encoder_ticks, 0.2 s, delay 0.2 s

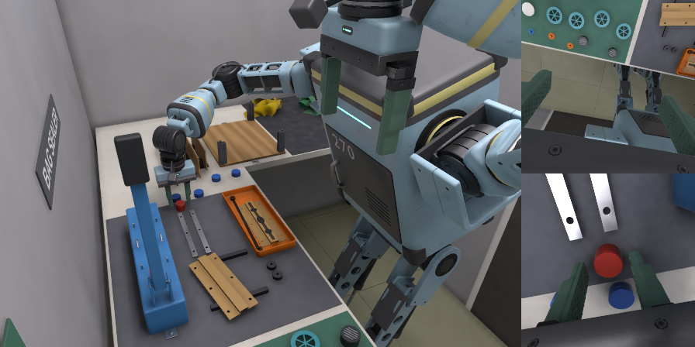R joints 94 56 -94 97 79 -76 -48, 481 -335 857, -1 -1 -100, 100 1 -1, 43. L joints 170 52 -105 101 134 -115 54, 335 289 1344, 0 0 -100, 0 -100 0, 110. Torso joints 466. Base. Camera 592 634 1529, -31 -79 -53, -93 37 -1
3117,2685,982,3151,2952,1185,1503,43,3980,2635,854,3192,3577,736,2665,110,466,0,0,2048

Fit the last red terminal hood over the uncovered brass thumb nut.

3097,2678,977,3140,2936,1206,1504,43,3980,2635,854,3192,3577,735,2666,110,466,0,0,2048
